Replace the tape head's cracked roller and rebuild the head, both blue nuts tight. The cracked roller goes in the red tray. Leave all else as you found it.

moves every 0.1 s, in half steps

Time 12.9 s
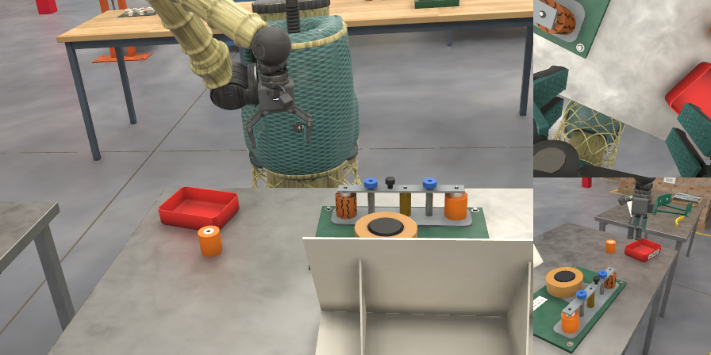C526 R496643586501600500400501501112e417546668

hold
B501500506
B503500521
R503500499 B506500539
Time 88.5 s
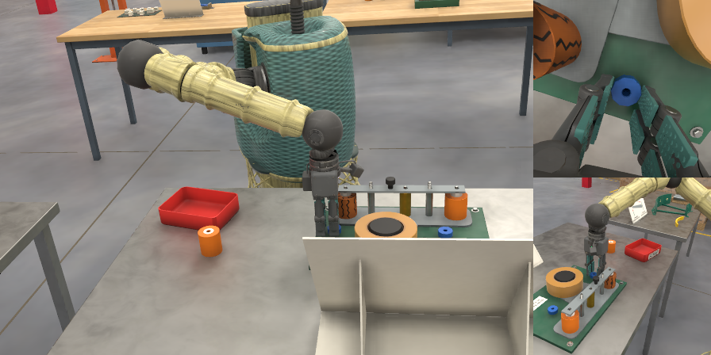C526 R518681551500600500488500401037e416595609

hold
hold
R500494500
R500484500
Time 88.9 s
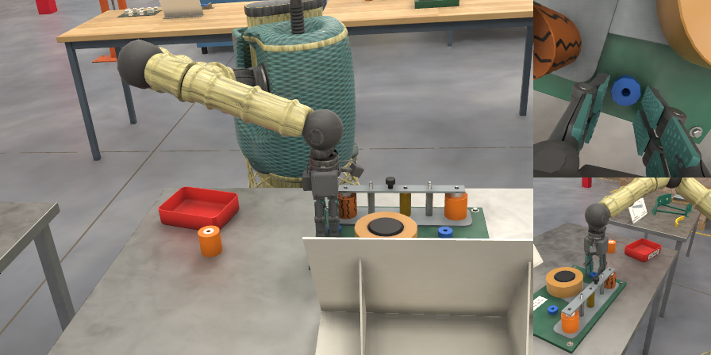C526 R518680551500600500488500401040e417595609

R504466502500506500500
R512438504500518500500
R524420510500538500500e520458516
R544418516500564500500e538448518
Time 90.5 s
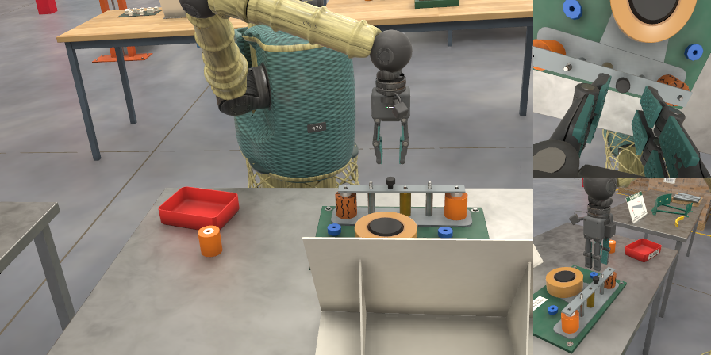C526 R557646565500600500402500520037e456560625

hold
R498512500
R498526500
R500546500
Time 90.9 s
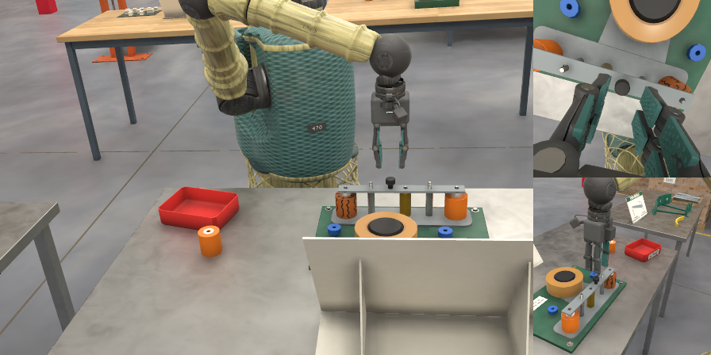C526 R556650565500600500402500520037e456560624

R500558500e502520480
R498552500e500520482
R498538500
R500524502
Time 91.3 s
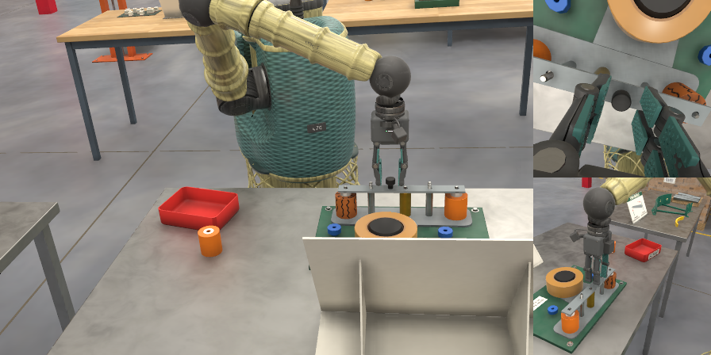C526 R556660565500600500402500520037e457564621

R502512502500498500463
R500506500
R500500500500500500500
hold
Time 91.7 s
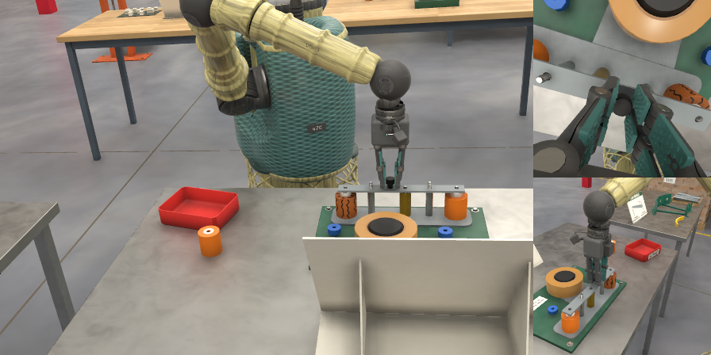C526 R556661565500600500402500519019e457564621

hold
hold
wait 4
R500482500
R500464502
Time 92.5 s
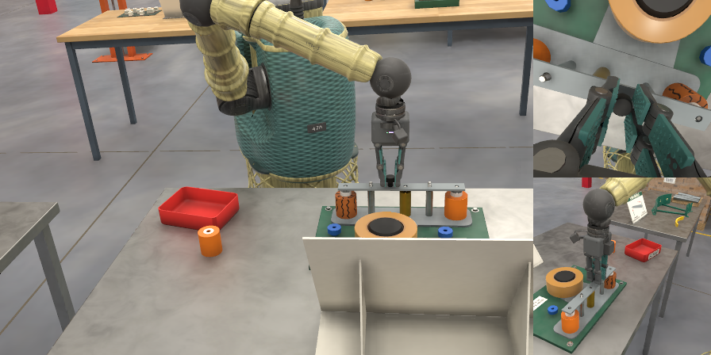C526 R556659565500600500402500519018e457564621

R502452508
R504456516e492486512
R508486534
R510524552
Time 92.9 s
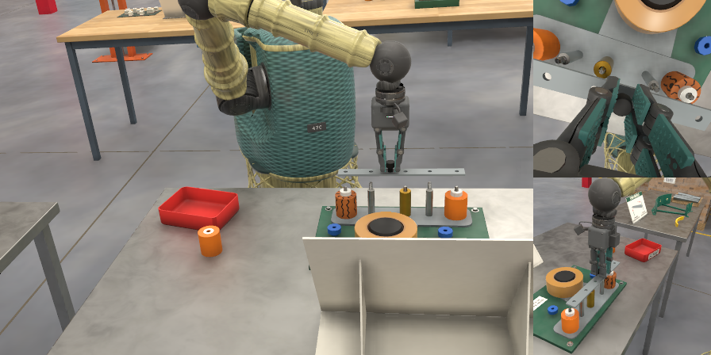C526 R557654570500600500402500519018e456560624

R515560568
R517582574e514500500
R515592570e520508492
R510590558e524510490
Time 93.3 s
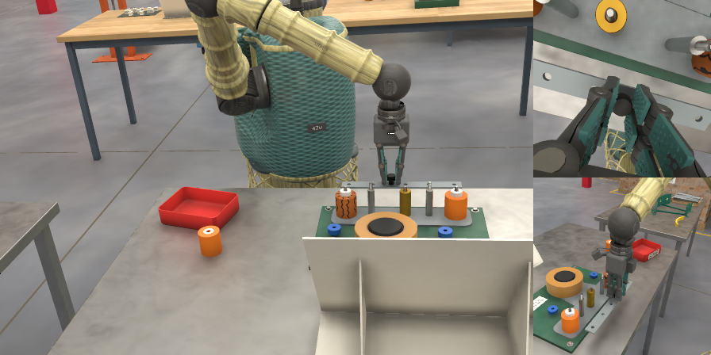C526 R560672585499600500402500519018e460560625

R506570538e522510490
R504548520e514510490
R502530508
R500518502
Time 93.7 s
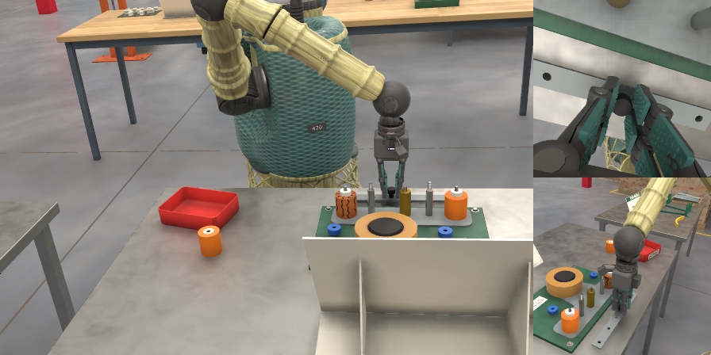C526 R561682589500600500402500519018e464562623

R500508500
hold
hold
hold
R500498500500500500513
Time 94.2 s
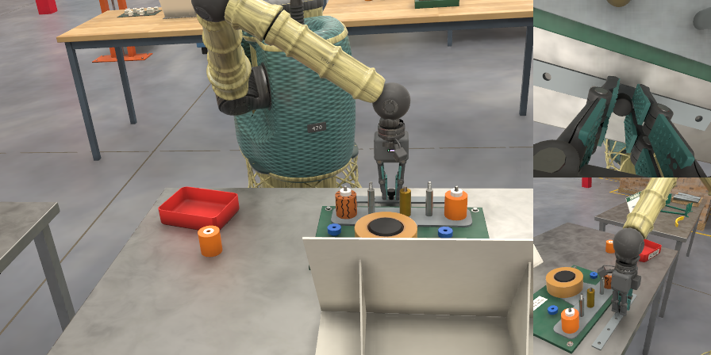C526 R561682589500600500402500519018e464562622

hold
hold
hold
R500494500
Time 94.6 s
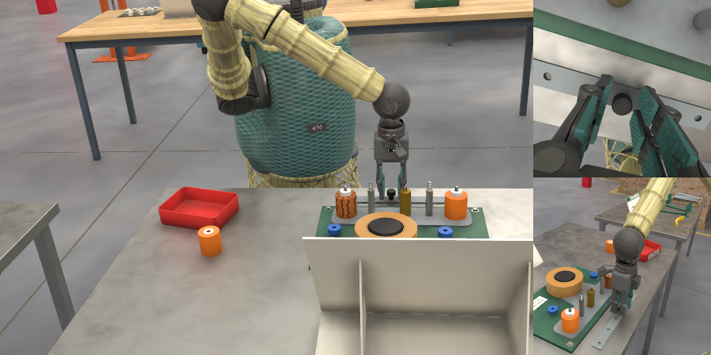C526 R561682589500600500402500519032e464562622

R500480500
R498456498500504500500
R492430496500510500500e474476524
R474416484500524500503e462470532
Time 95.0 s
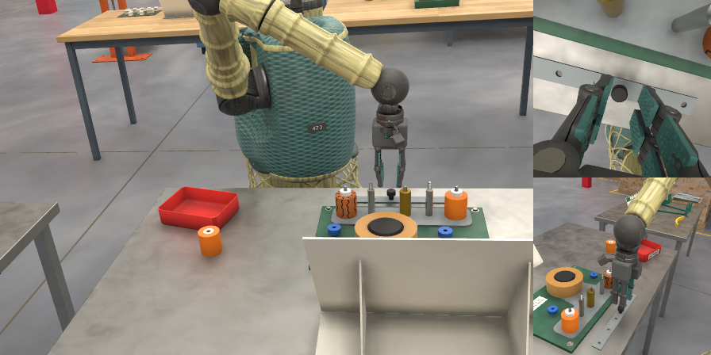C526 R560671588500600500403500524032e461559626

R450416470500540500500e454464538
R432424457500552500504e450466542
R418442449500558500500e450472538
R416460445500558500500e456478532
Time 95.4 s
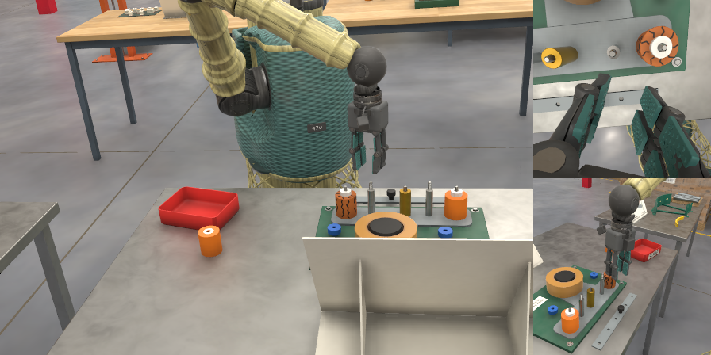C526 R544656578500600500420500560037e450552634

R418472447500558502500e466480528
R434480459500548502503e478486522
R456488472500534502500e488490516
R476494484498520502500
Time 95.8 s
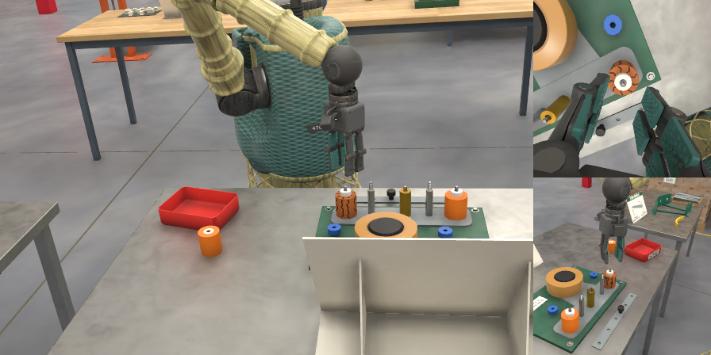C526 R531653570500600500443500582040e445549639

hold
R500500500500502500500
R502500500500500500500
R500500500
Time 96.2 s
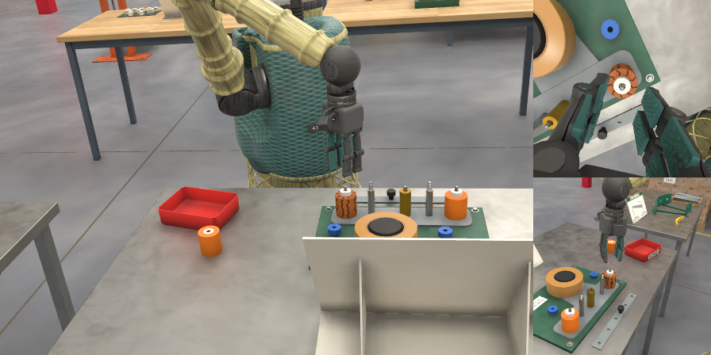C526 R531653570500600500444500583040e445549639

hold
R502500502
R500512500
R500526500
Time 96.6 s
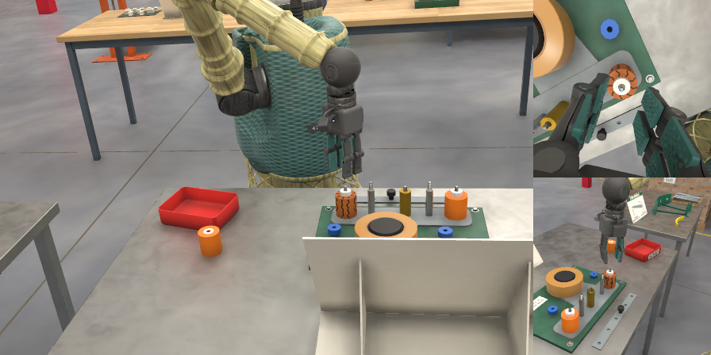C526 R531654570500600500444500583040e445549639

R500546500
R500558500e510516478
R500554500e508516478
R500538500e506510486
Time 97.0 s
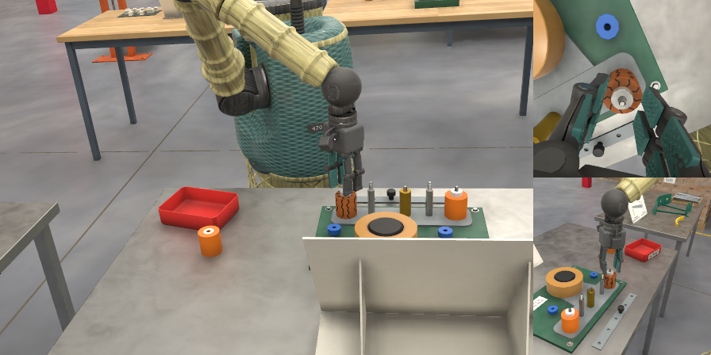C526 R531665569500600500444500583040e447551635

R502522502e504506492
R502512502500500500477
R500506500
hold
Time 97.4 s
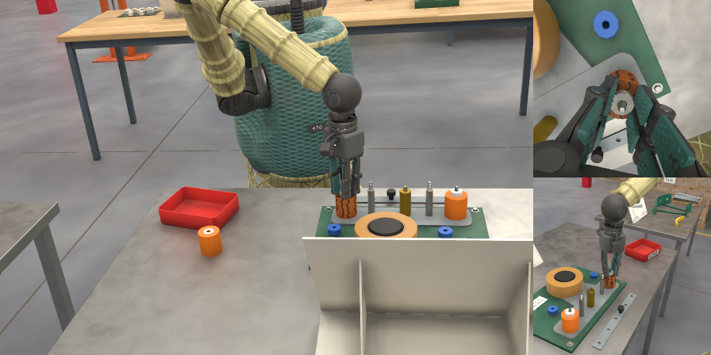C526 R531668570500600500444500583022e448552634

hold
hold
R500500500500500500492
hold
hold
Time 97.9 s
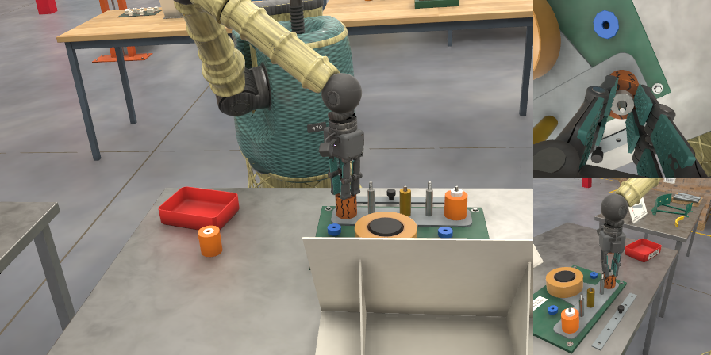C526 R531668570500600500444500583022e448552634

R500486500
R500474500
R500464498
R496464490
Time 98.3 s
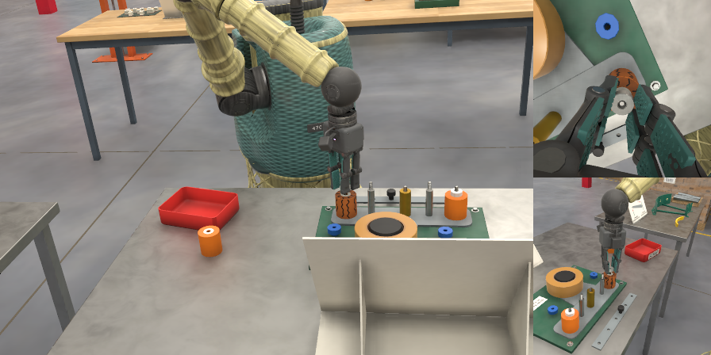C526 R531663570500600500444500583022e447551636

R488478464e488508492
R478498442e488524474
R467520418e492536460
R463534408e496542452
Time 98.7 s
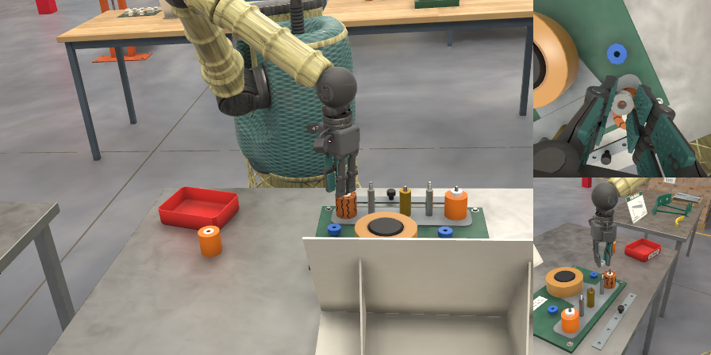C526 R526662558500600501444500583022e445555631

R463544406e498550448
R463554410e502552448
R471562426e504548454
R480564448e506542462
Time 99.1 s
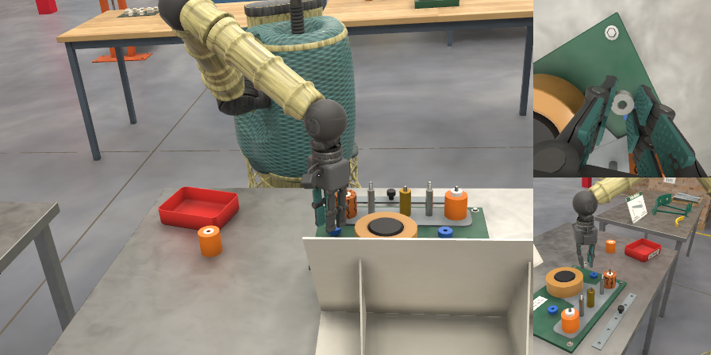C526 R519673539500600501444499583022e445566620

R490554474e506530474
R498540492e506516486
R502524500e504508492
R502514502
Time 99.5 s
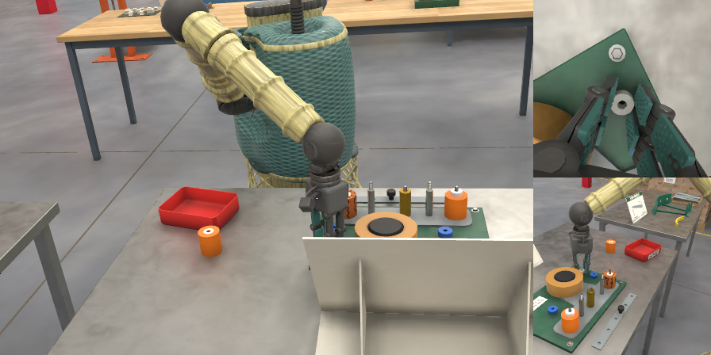C526 R517682536500600500444500583022e446571616

R500506500
hold
hold
R500502500500500500514
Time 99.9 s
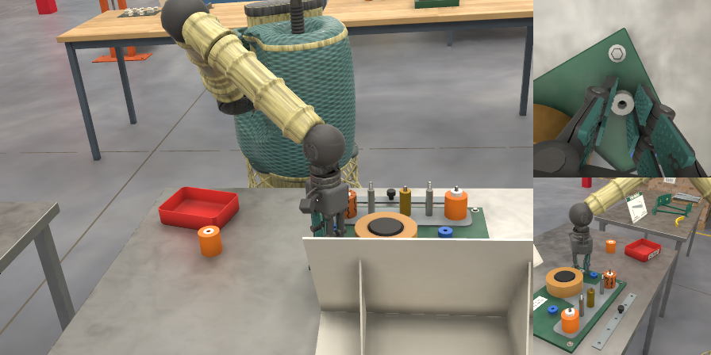C526 R517683536500600500444500583022e446571616

hold
hold
hold
R502498500
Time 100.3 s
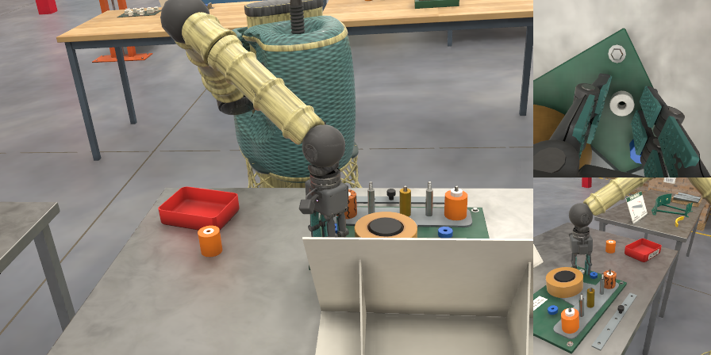C526 R517683536500600500444500583036e446571615

R502488500
R502472504500500500503
R506448518
R512430534500500500508e492462534
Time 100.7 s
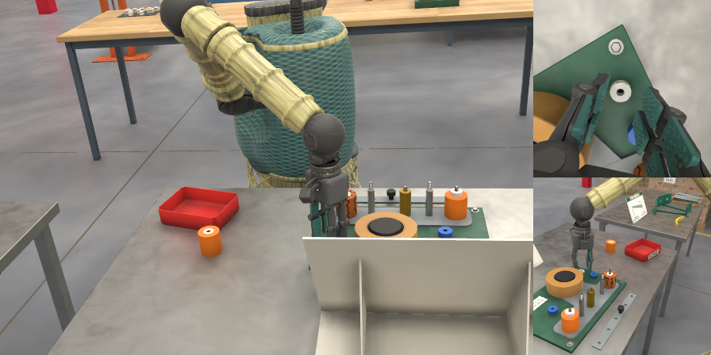C526 R518675538500600500444500583042e445568618

R524426556e492454544
R533434576500500500508e496448550
R537444590e500448554
R537452594500500502507e502452552
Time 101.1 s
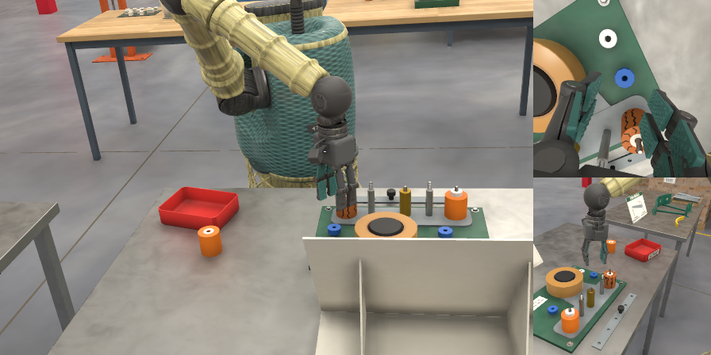C526 R525662554500600499444501583058e445557629

R535464590e504458546
R533478578
R522496554
R512508530
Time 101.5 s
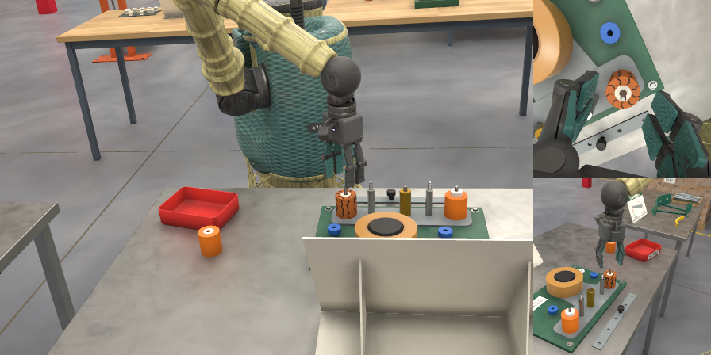C526 R531659569499600499444500583062e446550637

R504508510502500498500
R502504502502500498503
hold
hold
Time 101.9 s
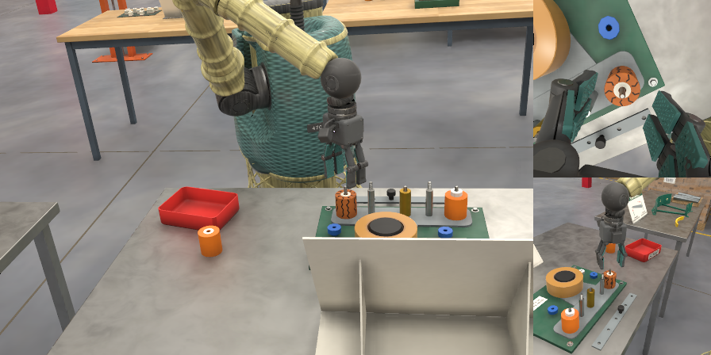C526 R531659570500600500444500583065e446550637

hold
hold
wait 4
R500514500
R500528502
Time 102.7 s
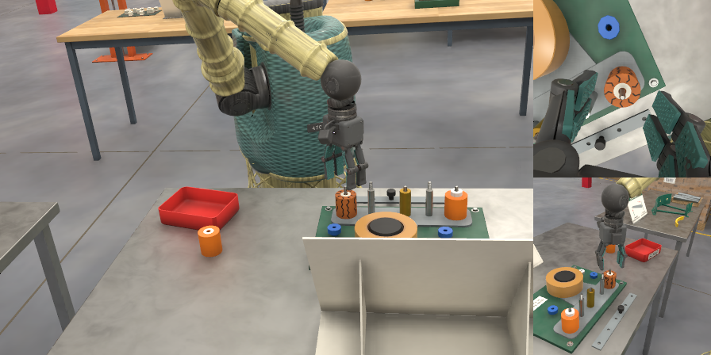C526 R531661570500600500444500583065e446550637

R500544502e508512484
R502552500e510516480
R500550500e512516480
R500540500e510510486
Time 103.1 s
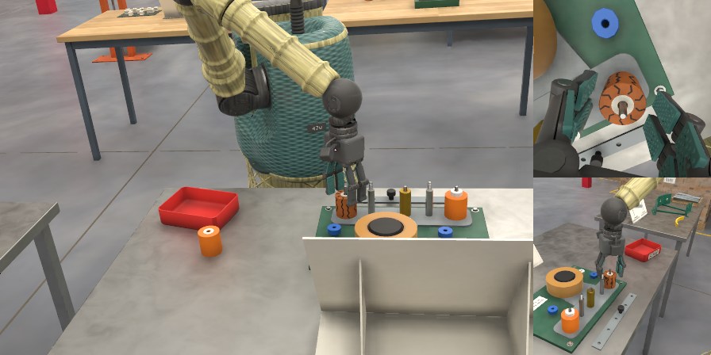C526 R531672570500600500444500583065e449553633

R500524502e506506490
R500514502498500500475e504504494
R500506500e502504498
hold
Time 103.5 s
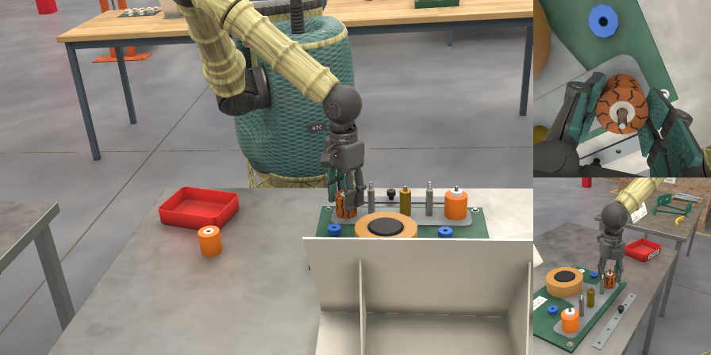C526 R531675570500600499444500583048e449554632

hold
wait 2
R500486500
R500468500
R502446502
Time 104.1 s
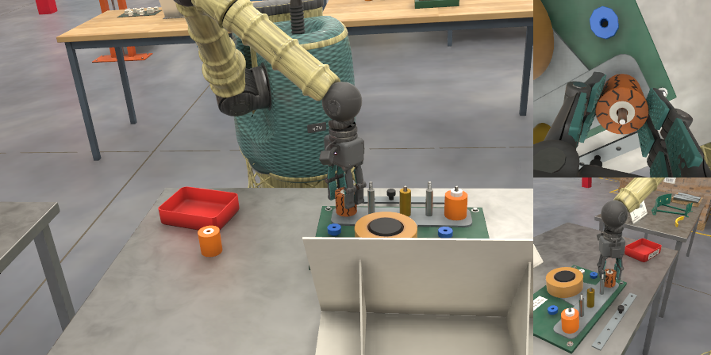C526 R531672570500600499444500583048e449553633

R502432502e484484522
R502426500e482484522
R498428500e484484522
R484438504e476484524
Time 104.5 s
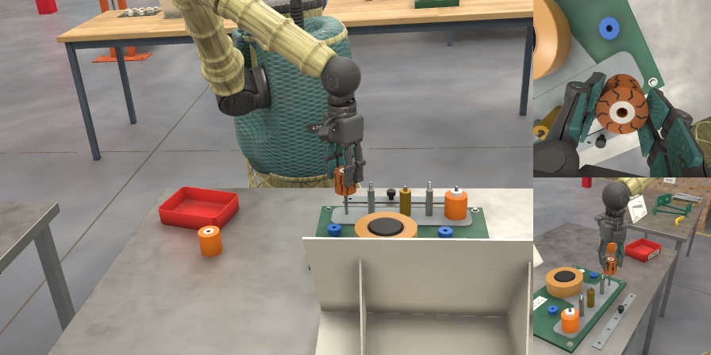C526 R531657570500600499444500583048e445549638

R464454510e462486528
R430472517e438490533
R404486523e418494539
R388496527e406498543
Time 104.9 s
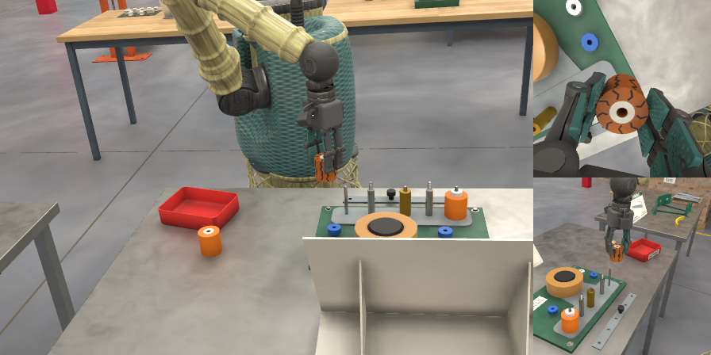C526 R517650573500600499444501583048e432547645

R386504529e406504543
R386510527502500502500e408508543
R386512527e410514545
R386514527e410518547
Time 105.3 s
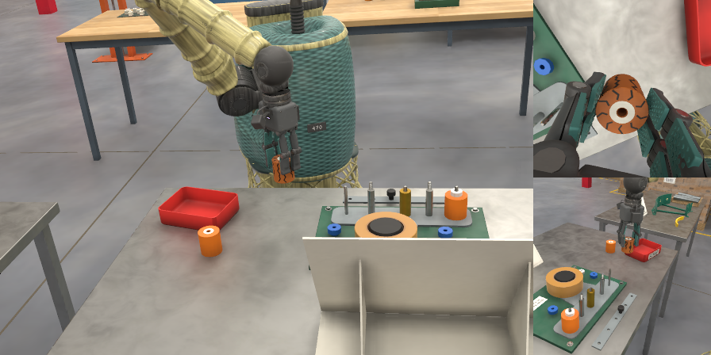C526 R493652579500600500444501583048e411549655

R386516527e412520549
R388516527e412524551
R388518527e414528553
R386520529e416534557
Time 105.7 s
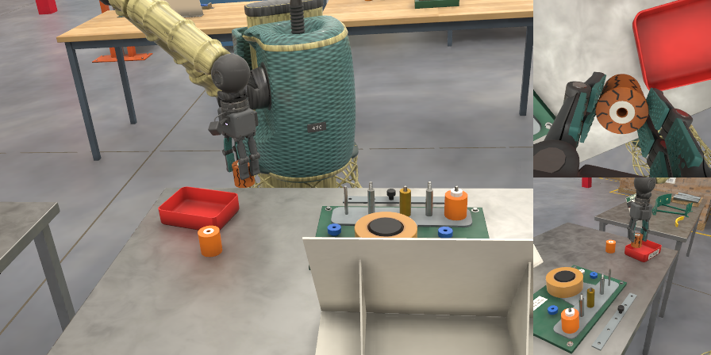C526 R468656584501600499444501583048e391554666

R392518527e408550551
R412514521e394582531
R434512515e392606509
R444512510e400618501
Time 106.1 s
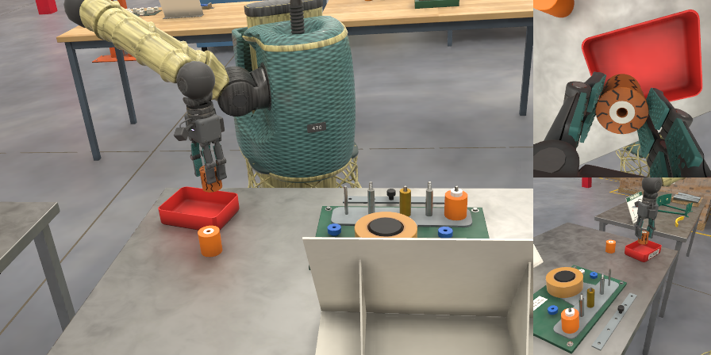C526 R449659589500600499444501583048e369571674

R454510510e418608501
R462506510e438590500
R476504506e462558500
R490502502
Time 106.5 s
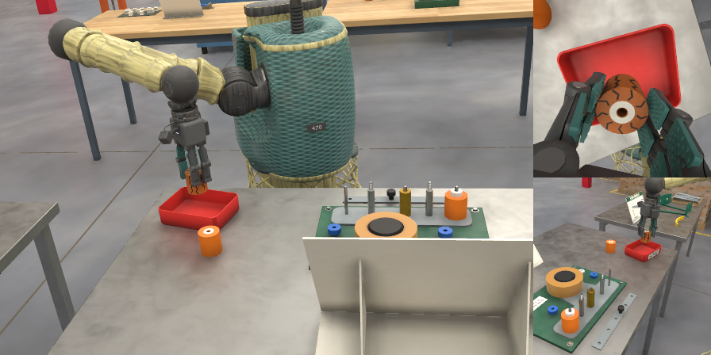C526 R440661591500600499444501583048e355590675

hold
hold
hold
R500512496e492524488
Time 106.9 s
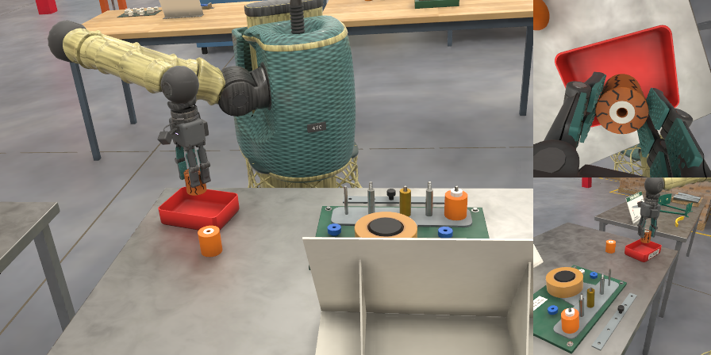C526 R440661591500600500444500583048e355591675

R502528494e484548478
R500548494e478568472
R502556498e474578474
R502554502e478572478
